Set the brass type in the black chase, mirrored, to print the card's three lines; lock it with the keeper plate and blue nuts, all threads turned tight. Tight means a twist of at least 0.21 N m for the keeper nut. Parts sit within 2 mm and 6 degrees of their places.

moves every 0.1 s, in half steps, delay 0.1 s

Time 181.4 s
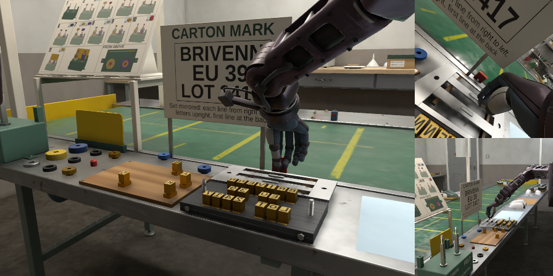C514 R531550397500600500550500587002t513535603i518549605m503551605r489566602l477562592e543474321

Rt500501501i500494500m500495500r500495500l500495500
R498498502t500491501i500506500m500507500r500492500l501500500
R502502506498498500500t500476500i500523500m500520500r500505500l500512500
R504506512496496502500t500465500i500533500m500528501r500519500l499521498
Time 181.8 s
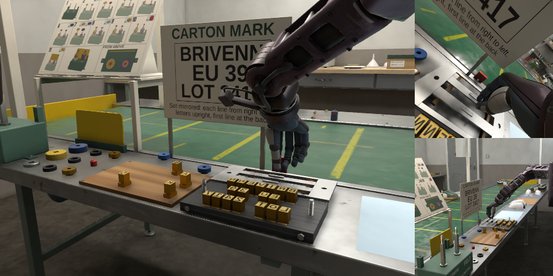C514 R532550397500600499550501587014t512526605i518552606m503555606r489560602l477560592e543474321

R504512514496496504500t500463498i500537498m500531501r500529500l500523496
R504514512496496502500m500523500l501516495
R502510506m500515499l501509496
Rm500507498r500504500l500505498
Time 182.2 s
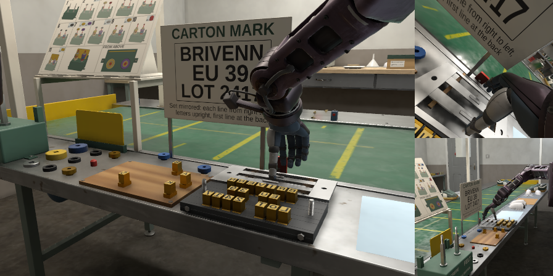C514 R533553399498600496547504588081t512492604i518587605m503585607r489588602l477583588e543475324

hold
Rr500501500l500502499
hold
hold
R494502510504500498500t500508501i500489501m500491500r500492500l500494503
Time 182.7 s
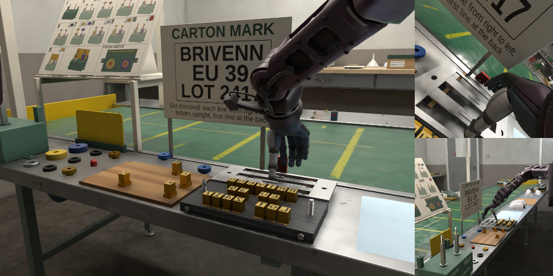C514 R533553399498600496547504588081t512489603i518589604m503590605r489590602l477587586e543475324

R491504520506500496500t500512501i500485501m500487500r500488500l500492504
R495504520506500496500t500514501i500486501m500488500r500489500
R500502516t500512500i500496500m500488500r500489500l500493503
R502500508i500497500m500498500r500492500l500492502
